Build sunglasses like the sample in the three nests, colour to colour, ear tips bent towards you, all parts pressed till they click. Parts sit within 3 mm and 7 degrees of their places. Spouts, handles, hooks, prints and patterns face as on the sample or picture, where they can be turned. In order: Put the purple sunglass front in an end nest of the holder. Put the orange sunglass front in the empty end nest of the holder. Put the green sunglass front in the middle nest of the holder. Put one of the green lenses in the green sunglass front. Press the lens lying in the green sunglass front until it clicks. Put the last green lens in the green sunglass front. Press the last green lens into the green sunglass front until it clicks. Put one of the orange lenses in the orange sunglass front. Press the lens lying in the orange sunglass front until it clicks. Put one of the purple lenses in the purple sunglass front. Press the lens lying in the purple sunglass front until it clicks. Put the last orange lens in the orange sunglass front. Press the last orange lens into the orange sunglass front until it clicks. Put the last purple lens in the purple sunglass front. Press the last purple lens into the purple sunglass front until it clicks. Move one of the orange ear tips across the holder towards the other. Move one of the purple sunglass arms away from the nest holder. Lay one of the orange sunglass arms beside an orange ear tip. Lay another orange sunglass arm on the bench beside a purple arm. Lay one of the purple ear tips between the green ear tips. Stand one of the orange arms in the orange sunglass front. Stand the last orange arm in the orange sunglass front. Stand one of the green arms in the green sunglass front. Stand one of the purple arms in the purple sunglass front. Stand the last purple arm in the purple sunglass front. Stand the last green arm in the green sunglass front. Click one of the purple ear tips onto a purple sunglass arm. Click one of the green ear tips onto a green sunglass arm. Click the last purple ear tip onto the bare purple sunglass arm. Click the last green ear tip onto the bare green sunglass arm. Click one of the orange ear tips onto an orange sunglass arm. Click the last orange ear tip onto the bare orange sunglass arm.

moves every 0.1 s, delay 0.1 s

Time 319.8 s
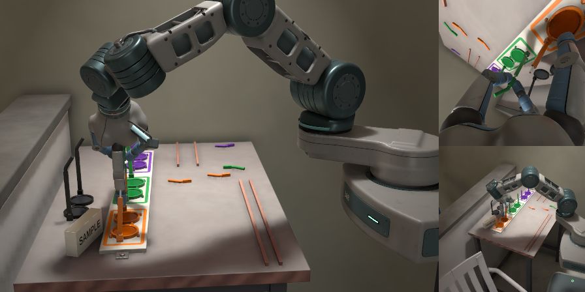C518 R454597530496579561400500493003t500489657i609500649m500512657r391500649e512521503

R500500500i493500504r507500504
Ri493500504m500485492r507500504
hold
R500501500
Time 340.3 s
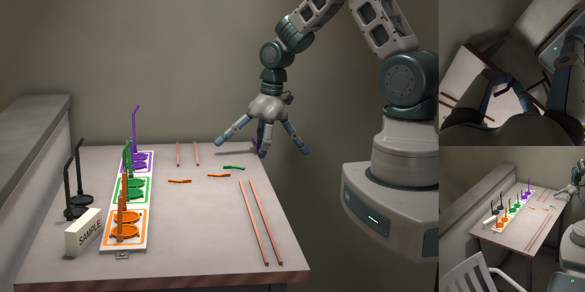C518 R530620617488599499509500400005t500488657i620500642m500513657r381500642e578508580

R476480497500506497500
R464482495499511498500
R455480491500514499500
R450478483500515502500
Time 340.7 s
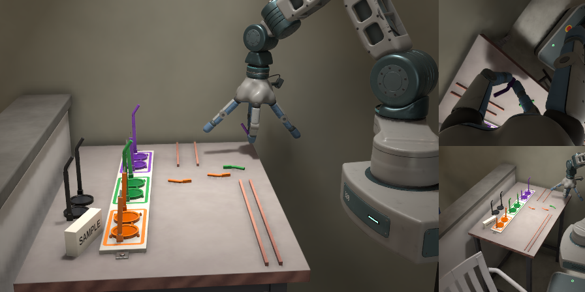C518 R519611615492600500497500400005t500488657i620500642m500513657r381500642e571507577

R450479476501515506500e485498487
R452480472502515509500e491497484
R453480469502514510500
R452481467503514510500
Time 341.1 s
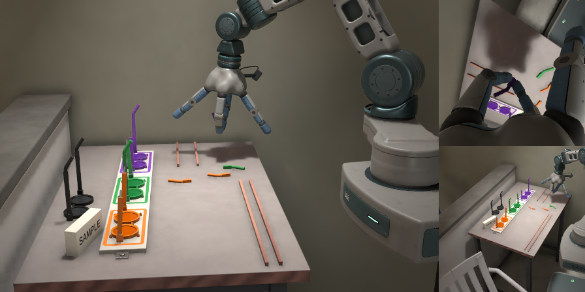C518 R499602605484599505475501403005t500488657i620500642m500513657r381500642e565505571

R453482467503515510500
R453481467504515510500
R453481467505514510500
R453482467505514510500
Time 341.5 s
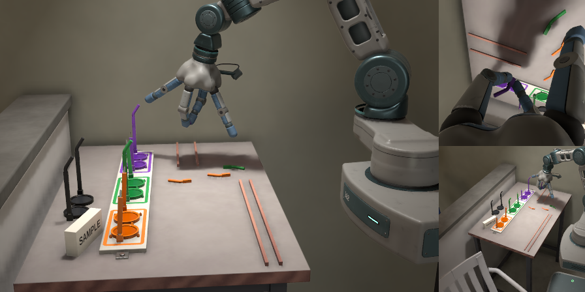C518 R479594592473595514455500410005t500488657i620500642m500513657r381500642e559503562

R453482467506514509500
R456485471506513508500
R460490475505511506500
R468498485503506504500e475511488
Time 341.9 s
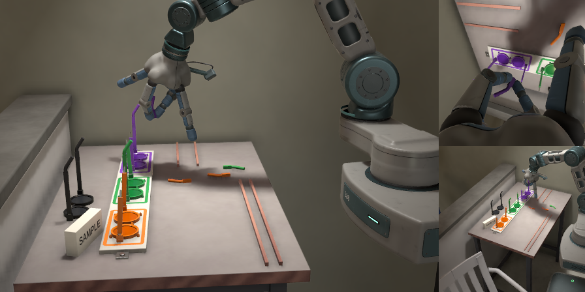C518 R460588579465590527439500421005t500488657i620500642m500513657r381500642e547505552

R476504493
R487506498501501501500
R493503499
R497501500
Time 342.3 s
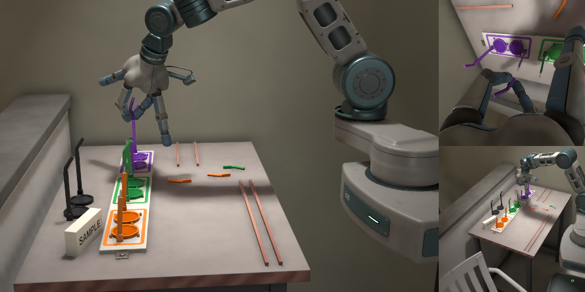C518 R451589576464588530435500424005t500488657i620500642m500513657r381500642e541508551

hold
hold
R500500499
hold
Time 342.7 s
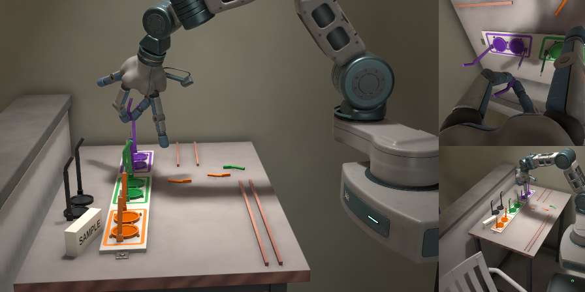C518 R450589577464588531435500424005t500488657i620500642m500513657r381500642e541508551

hold
hold
R500501500501506501500t500503499m500496499
R500502499502513501500i498500501r501500501
R499504497503521502500i498500502
